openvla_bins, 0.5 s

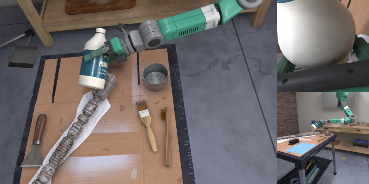R -158 -111 898, -90 38 21, 27 10 96, 90. Camera 1664, -10 -52 -85

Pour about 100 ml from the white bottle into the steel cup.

130 137 142 61 119 142 185
